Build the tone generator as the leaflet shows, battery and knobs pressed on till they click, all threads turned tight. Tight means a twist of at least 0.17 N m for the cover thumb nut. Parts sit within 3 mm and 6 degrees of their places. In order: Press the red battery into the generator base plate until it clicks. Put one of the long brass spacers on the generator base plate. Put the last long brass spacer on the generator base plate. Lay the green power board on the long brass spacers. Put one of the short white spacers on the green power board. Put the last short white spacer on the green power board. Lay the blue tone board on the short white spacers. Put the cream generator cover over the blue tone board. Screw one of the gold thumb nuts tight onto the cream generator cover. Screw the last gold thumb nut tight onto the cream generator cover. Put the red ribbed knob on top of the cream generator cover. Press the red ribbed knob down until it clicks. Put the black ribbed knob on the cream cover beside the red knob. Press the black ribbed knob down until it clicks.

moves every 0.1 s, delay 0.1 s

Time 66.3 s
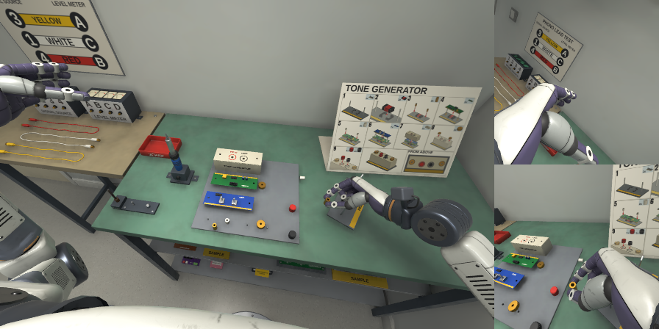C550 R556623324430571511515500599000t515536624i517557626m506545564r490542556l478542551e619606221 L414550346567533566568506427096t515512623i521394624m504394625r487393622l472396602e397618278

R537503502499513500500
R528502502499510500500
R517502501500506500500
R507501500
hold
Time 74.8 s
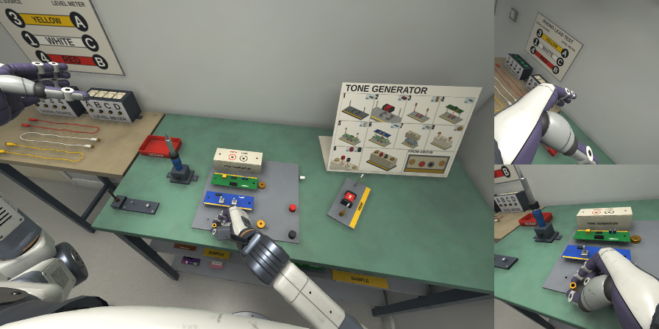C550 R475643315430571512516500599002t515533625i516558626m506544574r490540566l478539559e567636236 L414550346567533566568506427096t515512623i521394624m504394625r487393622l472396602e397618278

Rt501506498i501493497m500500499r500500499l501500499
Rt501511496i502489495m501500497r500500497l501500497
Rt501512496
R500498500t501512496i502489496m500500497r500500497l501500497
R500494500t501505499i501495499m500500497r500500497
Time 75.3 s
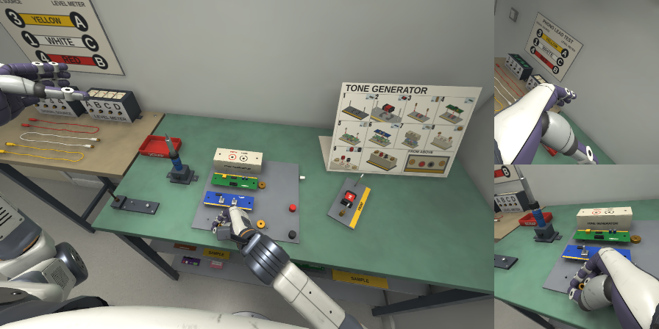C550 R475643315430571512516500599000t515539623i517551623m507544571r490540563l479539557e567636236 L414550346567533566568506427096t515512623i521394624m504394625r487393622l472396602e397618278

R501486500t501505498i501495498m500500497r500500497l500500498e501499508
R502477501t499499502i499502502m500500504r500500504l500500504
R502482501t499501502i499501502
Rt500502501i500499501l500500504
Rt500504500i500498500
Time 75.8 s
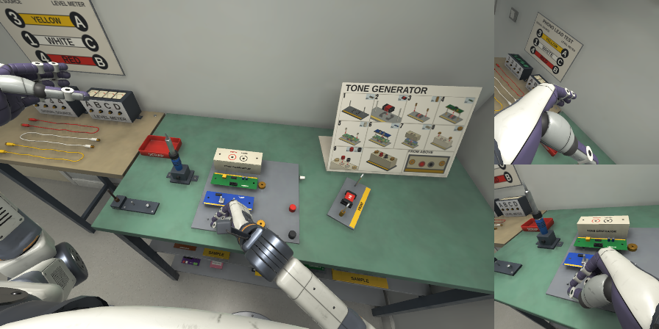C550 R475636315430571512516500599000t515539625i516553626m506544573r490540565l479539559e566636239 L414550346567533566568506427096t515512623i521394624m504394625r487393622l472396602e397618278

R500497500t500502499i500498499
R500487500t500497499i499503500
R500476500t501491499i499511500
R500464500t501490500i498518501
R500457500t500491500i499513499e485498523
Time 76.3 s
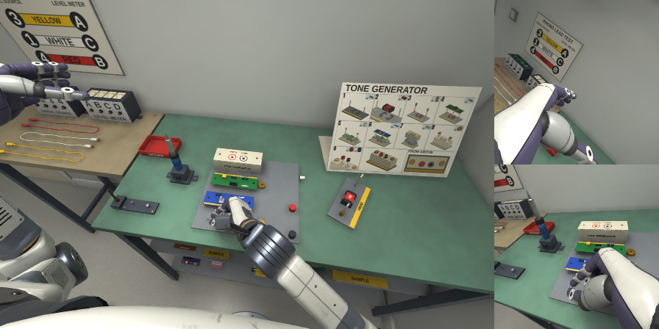C550 R475629315430571512516500599001t515534624i516557626m506544574r490540566l479539560e565636241 L414550346567533566568506427096t515512623i521394624m504394625r487393622l472396602e397618278

R500456500e484496526
R499461500e483495525
R499471500e487495521
R500481500e496495519
R501490500e501496513
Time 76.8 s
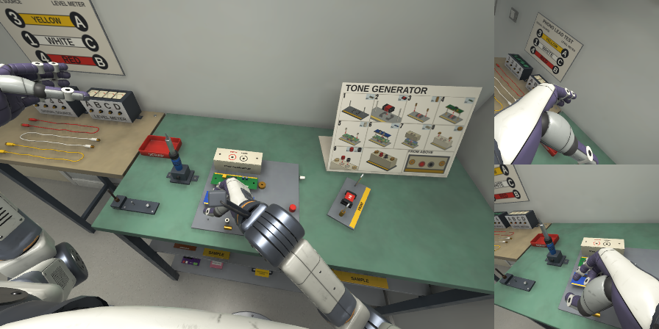C550 R475610315430571512516500599013t515527624i515566625m506544574r490540566l479539560e557634252 L414550346567533566568506427096t515512623i521394624m504394625r487393622l472396602e397618278

hold
hold
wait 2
Rt500494502i499508502
Rt500481502i499521502
Rt500470500i500532499
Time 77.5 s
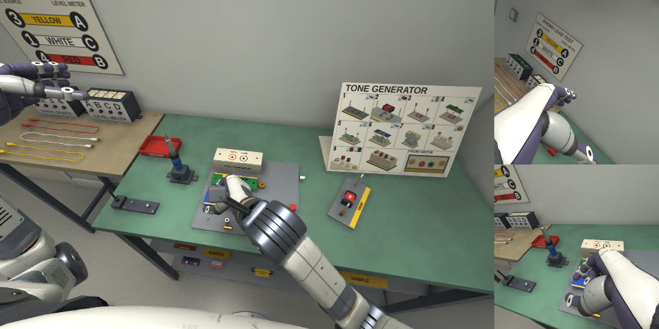C550 R475608315430571512516500599016t515525625i515569626m506544574r490540566l479539560e557633256 L414550346567533566568506427096t515512623i521394624m504394625r487393622l472396602e397618278

Rt500469497i501529496
Rt500479497
hold
Ri500502500
hold
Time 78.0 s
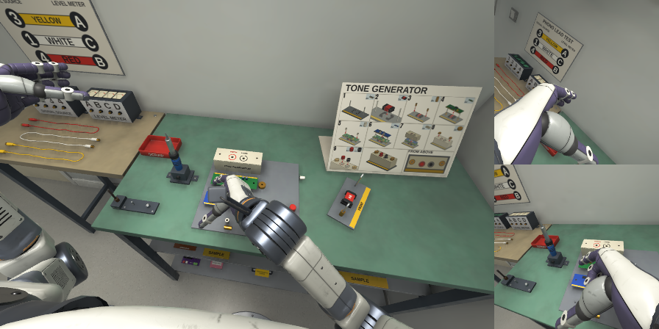C550 R475608315430571512516500599071t515488623i515605623m506544574r490540566l479539560e557633256 L414550346567533566568506427096t515512623i521394624m504394625r487393622l472396602e397618278

hold
hold
R501494500t500512502i499493502
R502488501500498498500t500516501i499489502e504493519
R502491501502491493500t500514498i500488501e517485534
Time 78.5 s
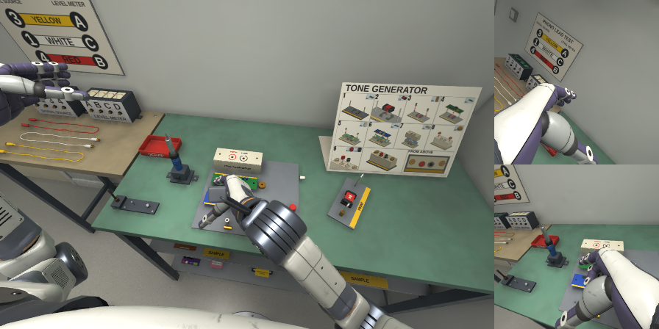C550 R476607315430571512516500599068t515491624i515604624m506544574r490540566l479539560e557633256 L414550346567533566568506427096t515512623i521394624m504394625r487393622l472396602e397618278

R501500502503483487500t500509493i500489496e523482537
R501508503504477483500t500510487i500490491
R501511503504474481500t501510485i501488483
R502515502504473481500t501511489i501490486
R502518502504473480500t501505494i502491492
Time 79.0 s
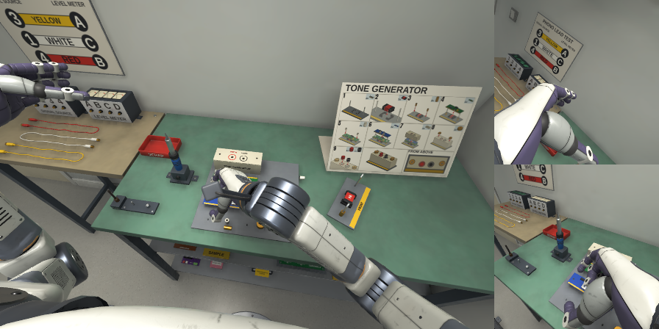C550 R477608315447585497485494599034t516513612i515581616m506544574r490540566l479539560e566624273 L414550346567533566568506427096t515512623i521394624m504394625r487393622l472396602e397618278

R502520502505473480500t500502498i500497498
R502521501506473481500t500502500
R502521500509474484500t500503499i500498499m500500499r500501499l500500499
R502521499513474487500t500504500i500497500m500499500r500501500l501500500
R503522498516474488500t500500499i500498500l501500500
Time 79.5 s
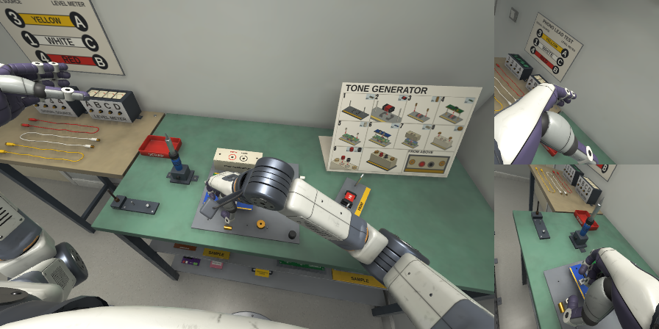C550 R479619316483598490439498579024t516520606i516574607m506544574r490540566l479539559e573614284 L414550346567533566568506427096t515512623i521394624m504394625r487393622l472396602e397618278

R504522498517474489500t500502499i500497499m500500498r500500499l500500499e514496499
R504523498518473490500t500498500i500499500m500501500r500499500l499500500
R503522497517474490500t500501500i500497499m500500499r500500499l500500499
R504521498515476491500t500500501i500500501m500500501r500500501l500500501
R504518499513479492500t500503500i500498500m500500499r500500499l501500500
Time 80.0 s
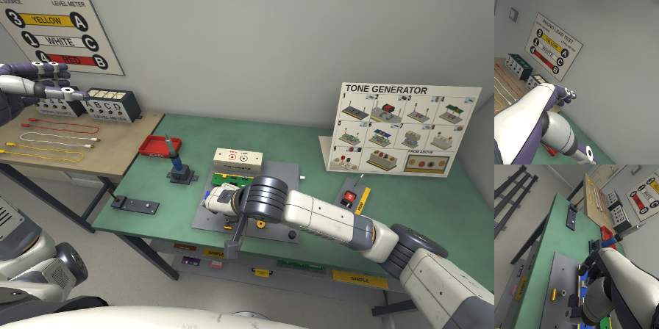C550 R482631316502599517409495541021t516521606i517570607m506544573r490540565l478539559e580611285 L414550346567533566568506427096t515512623i521394624m504394625r487393622l472396602e397618278

R503514499510484494500t501501501i500501501m500500501r500500501l500500501
R502509499507489496500
R501505499504494498500
Ri500501500
hold
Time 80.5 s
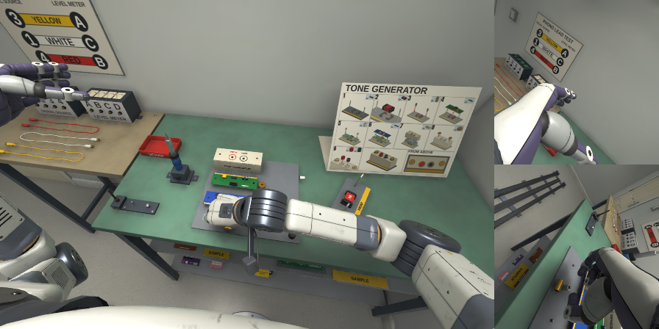C550 R483637316505594534401500516019t517523607i517570608m506544574r490540566l479539560e584608286 L414550346567533566568506427096t515512623i521394624m504394625r487393622l472396602e397618278

hold
R500505500
R500510500
R501516500500501500500
R501518500
R501518500
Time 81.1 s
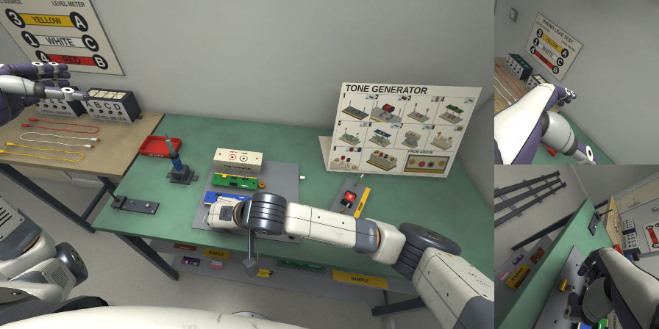C550 R483641316505594534401500516019t517523607i517571608m506544574r490540566l478539560e584609284 L414550346567533566568506427096t515512623i521394624m504394625r487393622l472396602e397618278

R500516500
R500512500
R500508500
R500504500
hold
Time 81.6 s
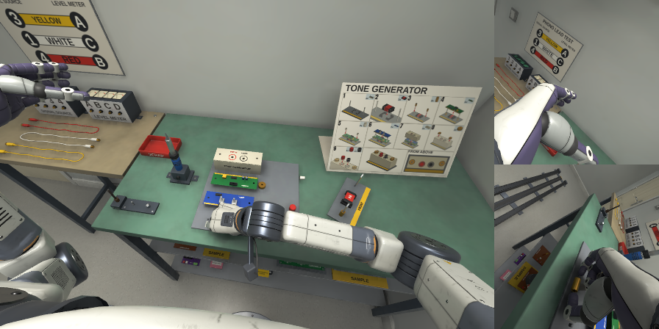C550 R483648316505594534401500516019t517523607i517571608m506544574r490540566l478539560e585612281 L414550346567533566568506427096t515512623i521394624m504394625r487393622l472396602e397618278

hold
R500501500t500505499i500495500
hold
hold
Rt500502500i500496500
Ri500496500
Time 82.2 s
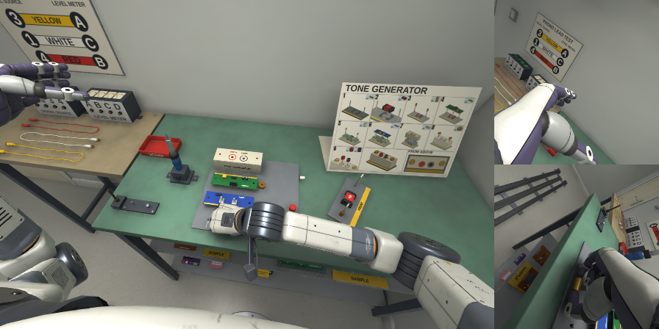C550 R483649316505594534401500516012t517528606i517567607m506544574r490540566l478539560e585612281 L414550346567533566568506427096t515512623i521394624m504394625r487393622l472396602e397618278

Rt500502500i500496500
Rt500503500i500496501
Rt500500499i500499500
Rt501502498i501497498m500500498r500500498l500500498
Rt501506497i501495497m500500497r500500497l501500497
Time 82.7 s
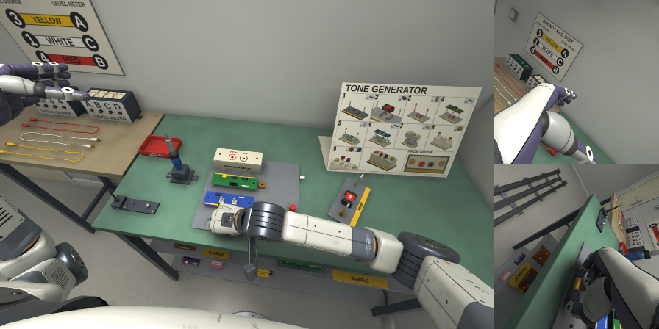C550 R483648316505594534401500516009t517529606i518563608m506544574r490540566l478539560e585612281 L414550346567533566568506427096t515512623i521394624m504394625r487393622l472396602e397618278

R500498500m500500497r500500497
R500494500t500504499i501495499m500500497r500500497l501501497
R503487501t499501500i500497500m500500497r500500497
R507479503i500497499m500500497r500500497l500500498
R519477509500498500500m500500497r500501498l500500498
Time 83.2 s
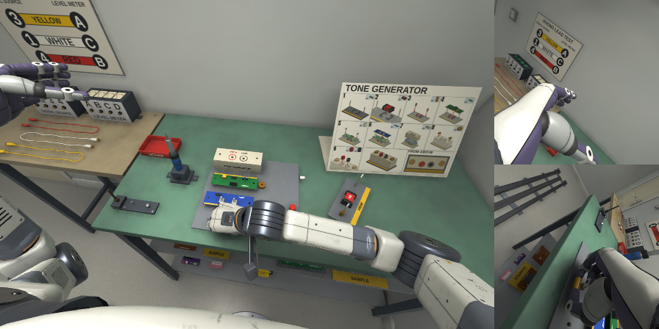C550 R484646316505594534401500516008t518530606i518563608m506544569r490540561l479540555e585611282 L414550346567533566568506427096t515512623i521394624m504394625r487393622l472396602e397618278

R533480515500495500500t500501499l500501498
R545486520500493500500t500502499r499501499
R550490521500493500500t500501499r499501499
R552494522500493500500
R552497523499493500500
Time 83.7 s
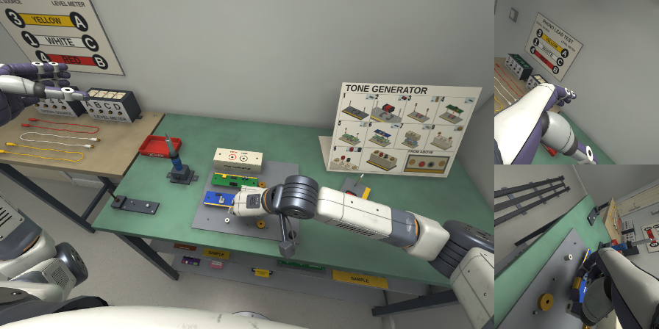C550 R501637323503594535400500508008t517530606i518563608m506544566r490541559l479541553e601599281 L414550346567533566568506427096t515512623i521394624m504394625r487393622l472396602e397618278

R552499523499493500500
R552501523500493500500
R552503522500493500500
R551505522500493500500
R551507522500492500500
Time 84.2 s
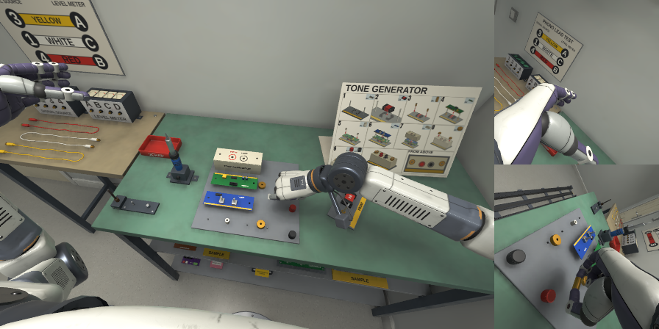C550 R528637335498594534400500496008t517530606i518563608m506544566r490542559l479541553e617587273 L414550346567533566568506427096t515512623i521394624m504394625r487393622l472396602e397618278

R551509522500492499500
R547511520500492499500
R540514517500494500500
R530517513500496500500
R518518508
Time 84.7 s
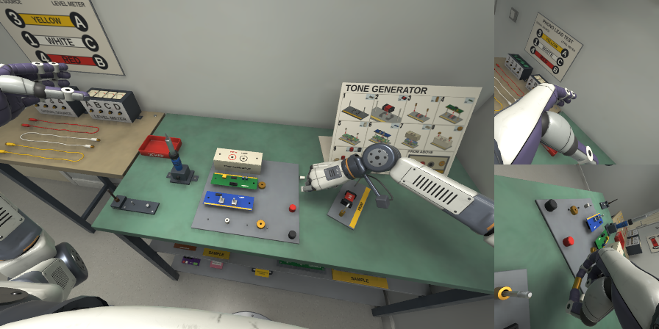C550 R553642345494594534401500483008t517530606i518563608m506544566r490542559l479541553e621585268 L414550346567533566568506427096t515512623i521394624m504394625r487393622l472396602e397618278

R507515504
R502512501
R500508500
R500505500
R500503500
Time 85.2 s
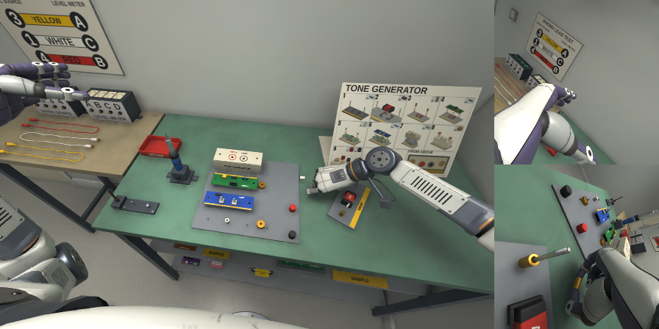C550 R558649348493594534402500481008t517530606i518563608m506544566r490542559l479541553e620588268 L414550346567533566568506427096t515512623i521394624m504394625r487393622l472396602e397618278

R500502500
hold
hold
hold
Ri500498499
Rt500501500i500499500
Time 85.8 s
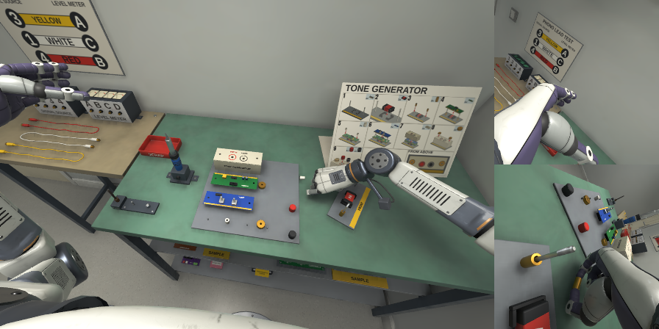C550 R558650348494594534402500481008t517530606i518563608m506544566r490542559l479541553e620588268 L414550346567533566568506427096t515512623i521394624m504394625r487393622l472396602e397618278

Rt500498500i500502500
Rt500495500i500504500
Rt499493500i499507500m500500502r500500502l500500501
Rm500500505l500499504
Rm500500506
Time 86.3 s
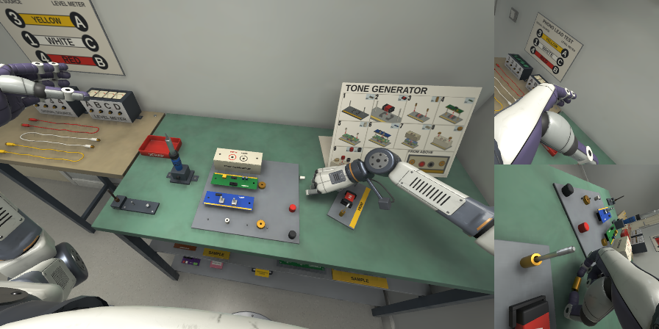C550 R558650348494594534402500481017t517524606i517569608m506544567r490541560l478541554e620588268 L414550346567533566568506427096t515512623i521394624m504394625r487393622l472396602e397618278

Rm500500505r500500502l500500503
R500499500t500501500r500500502l500500502
R500496500i500499500r500500502
R500491500500501500500m500500501r500500502e504492500
R501484500501504500500r500500502l501500501
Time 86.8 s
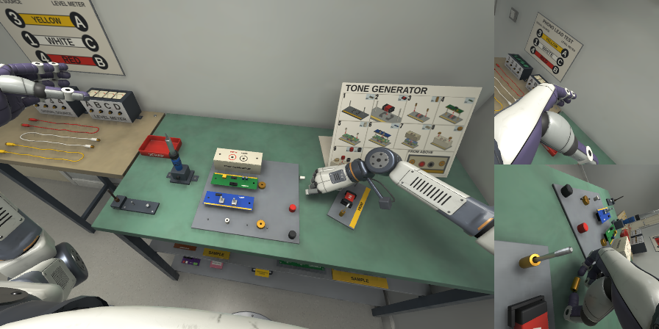C550 R558649348494594534402500481019t517523606i517571608m506543573r490541563l478540558e620588268 L414550346567533566568506427096t515512623i521394624m504394625r487393622l472396602e397618278

R501482499503511499500
R500485498504521499500r500499501l501499501
R499487498506529499500r500499501
R499487498507531499500
R498486498507532499500r500500501
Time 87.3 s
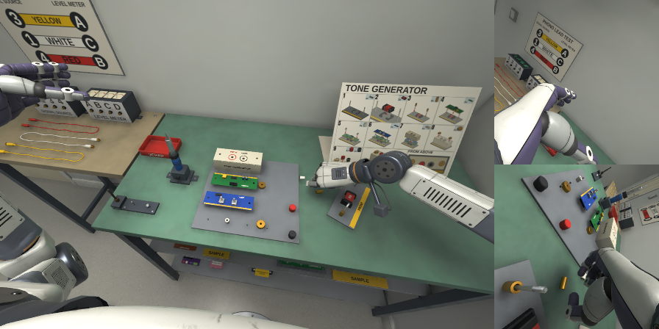C550 R558641348508591540401502514018t517524606i517570608m506543574r490541565l479539559e625583263 L414550346567533566568506427096t515512623i521394624m504394625r487393622l472396602e397618278

R498485500507532499500r500500501
R499485501508533498500
R500485501507534496500
R500484502506534494500
R499484503505535493500
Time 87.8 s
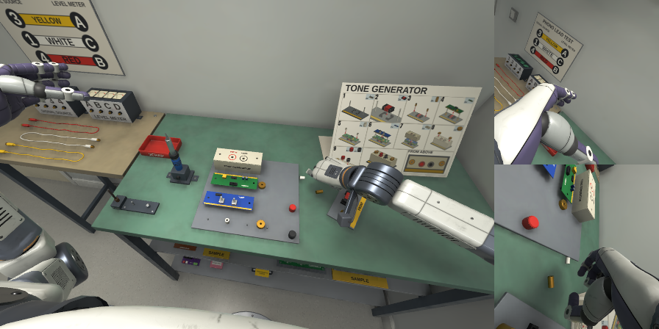C550 R559633347535585539425501566018t517524606i517570608m506543574r490540566l479539559e624588260 L414550346567533566568506427096t515512623i521394624m504394625r487393622l472396602e397618278

R499487503505535493500
R500492502504534493500
R500500501503530494500
R500512501502522495500
R501520501501513496500
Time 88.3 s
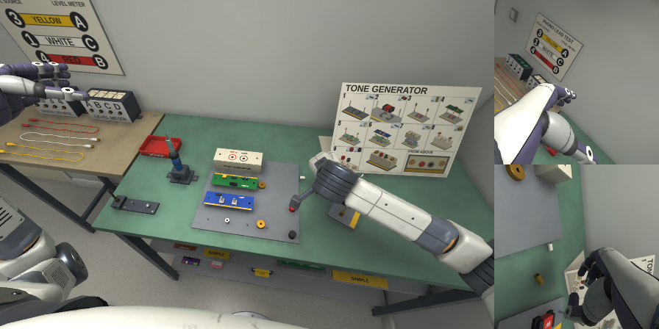C550 R560629347560578517473500596018t517524606i517570608m506543574r490540566l479539559e609600272 L414550346567533566568506427096t515512623i521394624m504394625r487393622l472396602e397618278

R501522500500506498500
R501517500500502499500
R500509500
hold
hold
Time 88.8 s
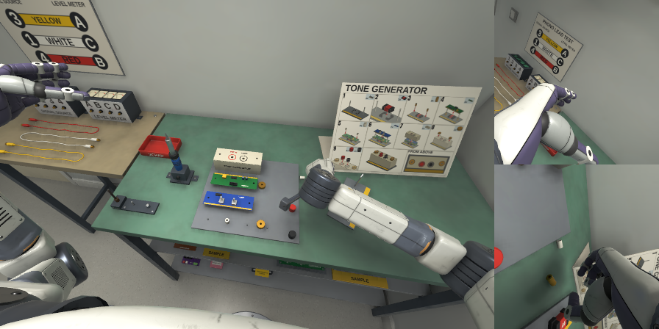C550 R560637347563577512481500598018t517524606i517570608m506543574r490540566l479539559e604605273 L414550346567533566568506427096t515512623i521394624m504394625r487393622l472396602e397618278

hold
R500506500t501504500i501495500
R500512499t500502499i500498499r500500499
R500518499t501504500i501497500r500499500e500503497
R500520499t500501500i500498500r500500499
R500521500t500502500r500500501
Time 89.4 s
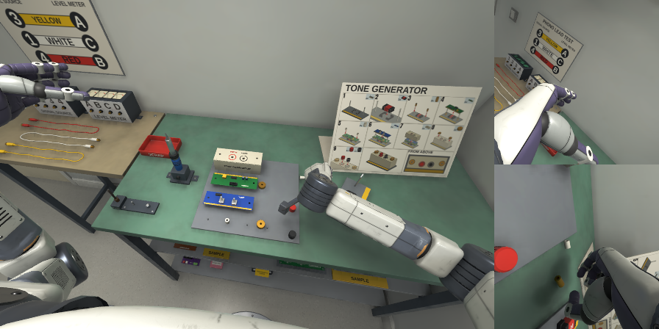C550 R560642347563576512481500598013t517527606i518567608m506543574r490540566l479539559e604606272 L414550346567533566568506427096t515512623i521394624m504394625r487393622l472396602e397618278

R500519500t500500499i500498499r500501500
R500514500t500499500i500499500r500500501
R500509500t500500501i500501500
R499505500
hold
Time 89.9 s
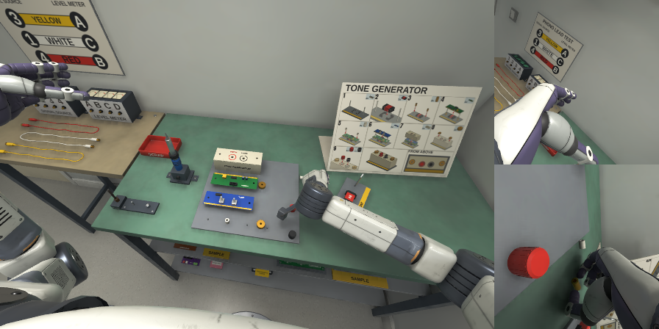C550 R560649347563576512481500598012t517528606i518565607m506543574r490540566l479539559e603608270 L414550346567533566568506427096t515512623i521394624m504394625r487393622l472396602e397618278

hold
Rt501500500
Ri500500501
Rt501505500i500496501
hold
Ri501495500
R501502499i501495500
Rt500501500i501495500
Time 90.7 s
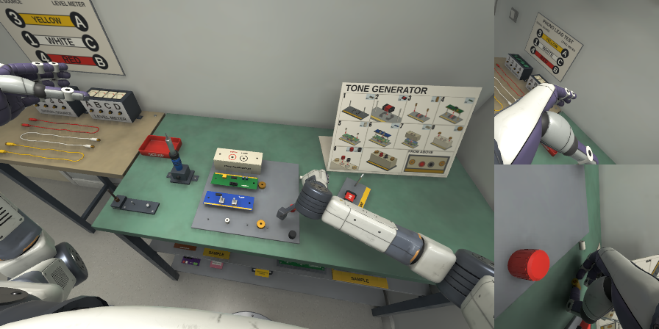C550 R560649347563577513481500598005t517533606i518563608m506543574r490540566l479539559e603608270 L414550346567533566568506427096t515512623i521394624m504394625r487393622l472396602e397618278

Rt500501500i500495500
Rt500502500i500495500
Rt501500500i500499500
Rt501501499i501498499r500500499
Rt501503498i501496498m500500497r500500497l500500498
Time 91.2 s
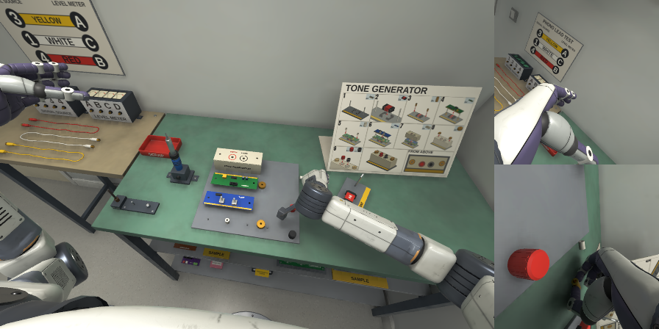C550 R560649347563577513481500598002t517534607i518558608m506543574r490540566l479539559e603608270 L414550346567533566568506427096t515512623i521394624m504394625r487393622l472396602e397618278

Rt501505497i501495497
Rm500500497r500500497l501500497
R500499499t501506498i501494498m500500497r500500497
R500495499t500505498m500500497r500500497l501501497
R503488500i501495498m500500497r500500497
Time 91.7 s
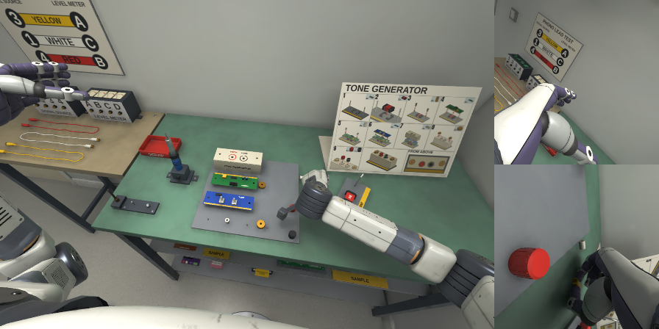C550 R560649347563577513481500598001t518535606i519557607m507544570r490540562l479539556e603608270 L414550346567533566568506427096t515512623i521394624m504394625r487393622l472396602e397618278

R508480502500500501500t500503499i500497499m500500497r500500497l500500498
R512477502498500509500t500502499i500498499m500500497r500501498l500501498
R514478503496500520500m500501498e525482489
R518480503494500529500m500501500r499502500l500501500
R522478503493500533500i500497498m500500501
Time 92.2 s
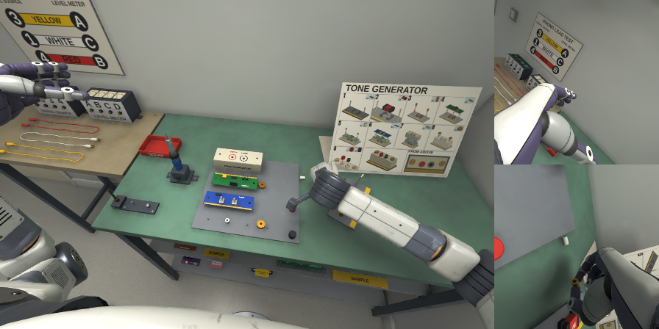C550 R564641347552585510480500598001t517534606i519557608m507544565r490541559l479541553e609603268 L414550346567533566568506427096t515512623i521394624m504394625r487393622l472396602e397618278

R524476503493500534500t500503499
R525475504493500534500t500502499
R525476505493501534500t501503499r500500499
R526478505493501534500t500502499m500500499
R526480504493500534500
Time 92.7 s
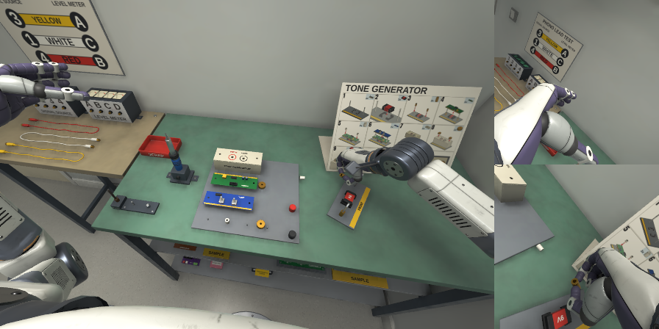C550 R573629349496600499481501598001t518534606i518557608m507544566r490542559l478541553e624592256 L414550346567533566568506427096t515512623i521394624m504394625r487393622l472396602e397618278

R526482504493500534500
R523485504494501534500m500500501
R520490504494501535500
R517501503494500530500r500500501
R515512502496499521500
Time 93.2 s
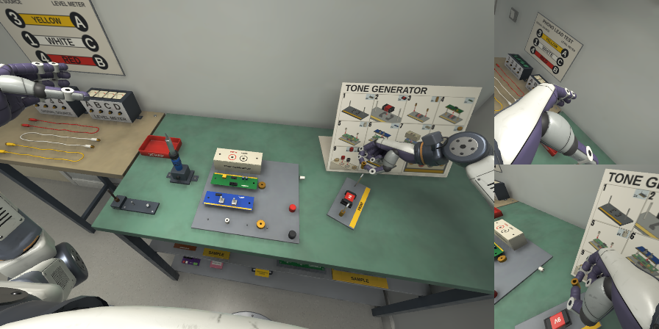C550 R584620351440579489482500598001t518534606i518557608m507544566r490542558l478541553e626591251 L414550346567533566568506427096t515512623i521394624m504394625r487393622l472396602e397618278

R510519501497499512500t500503499
R505520501t500502499
R501516500
hold
hold
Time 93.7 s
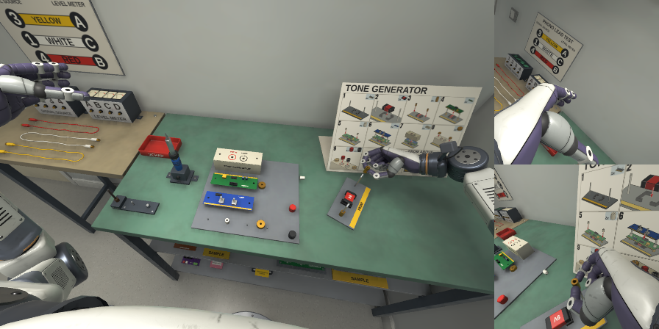C550 R588627351425564485481500598001t517534606i518557608m507544566r490541559l478541553e621597254 L414550346567533566568506427096t515512623i521394624m504394625r487393622l472396602e397618278

R500500500
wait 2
R499502501
R499504501
R499506500
R499506500
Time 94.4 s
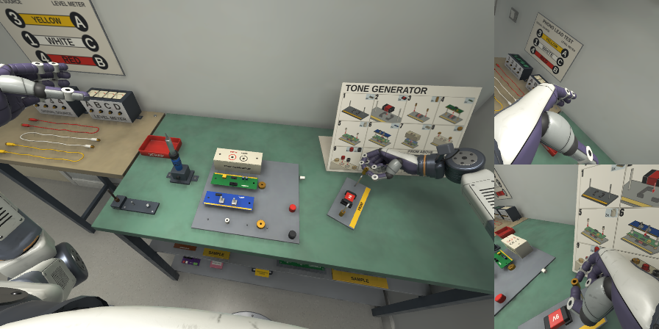C550 R588628352425565485481500598001t517534606i518557608m507544566r490541559l478541553e621598254 L414550346567533566568506427096t515512623i521394624m504394625r487393622l472396602e397618278

R500506500
R500507500
hold
hold
hold
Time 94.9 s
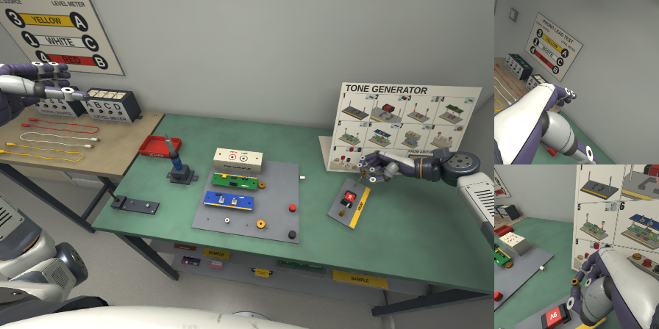C550 R588632352425565485481500598001t517534606i518557608m507544566r490541559l478541553e620599254 L414550346567533566568506427096t515512623i521394624m504394625r487393622l472396602e397618278

R500504500
R500509500
R500514500
R500517500
R499520500
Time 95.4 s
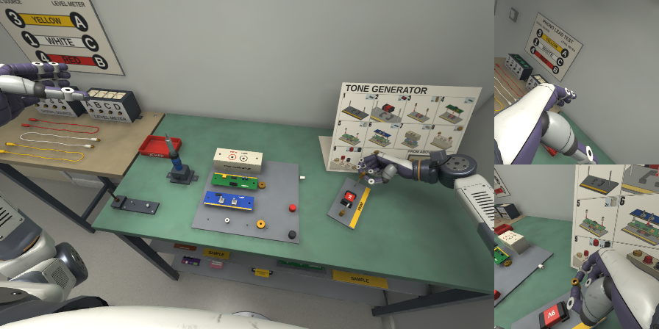C550 R588635352425565485481500598001t517534606i518557608m507544566r490541559l478541553e619600255 L414550346567533566568506427096t515512623i521394624m504394625r487393622l472396602e397618278

R499520500
R500519500
R500516500
R499511500
R500507500
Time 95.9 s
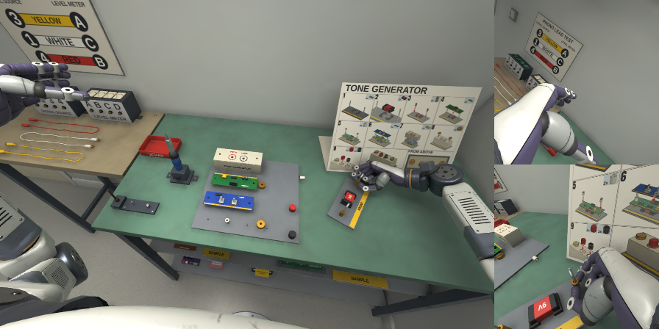C550 R588644352425564485481500598001t517534606i518557608m507544566r490541559l478541553e615604256 L414550346567533566568506427096t515512623i521394624m504394625r487393622l472396602e397618278

R500504500
hold
hold
Ri500498499
R499500500500500500500t501500500i500499500
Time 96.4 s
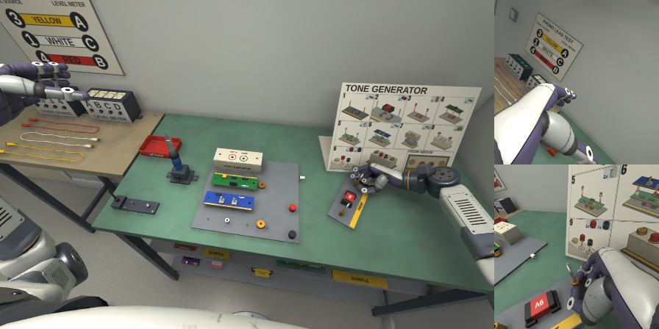C550 R588646352425565485481500598001t517534606i518557608m507544566r490542559l479541553e615604257 L414550346567533566568506427096t515512623i521394624m504394625r487393622l472396602e397618278

Rt500498500i500502500
Rt500495500i500504500
R500500500t499489500i499512500m500500502r500500502l500499502
Rt499489500i498514500m500500505r500498503l500498503
Rt499493500i498509500m500500506r500498503l500498504
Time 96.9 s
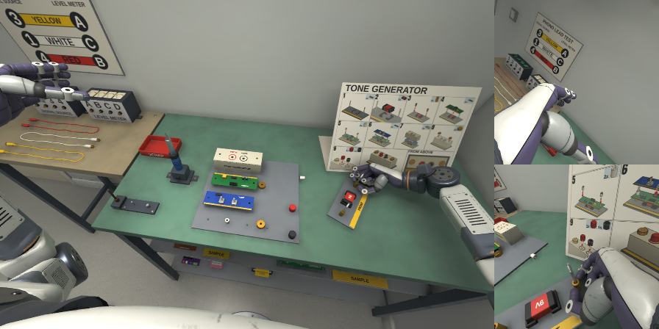C550 R588646352425565485481500598010t517528606i518563608m507544567r490541560l479541554e615604256 L414550346567533566568506427096t515512623i521394624m504394625r487393622l472396602e397618278

Rr500499503l501498505
Rm500500503l501500504
Rr500500502l500500504
R500500500l500501503
R500498500r500501501
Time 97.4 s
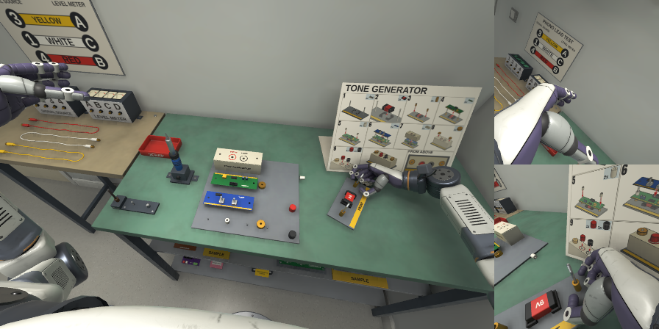C550 R588646352425565485481500598021t516521606i517572608m507544574r490540565l479538561e615604256 L414550346567533566568506427096t515512623i521394624m504394625r487393622l472396602e397618278

R500490500
R500479500
R496467500l500500499e512487494
R489458500l500500498e514485494
R481459500501498498500e511487497
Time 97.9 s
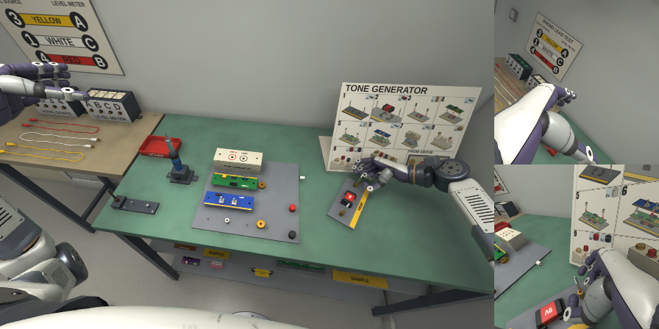C550 R587636351425565485481500598021t516521606i517572608m507544574r490541566l479539561e618601255 L414550346567533566568506427096t515512623i521394624m504394625r487393622l472396602e397618278

R476470500502494496500e505491504
R471480501504489494500
R469488501505486492500
R464492502505485491500
R459496501505485490500
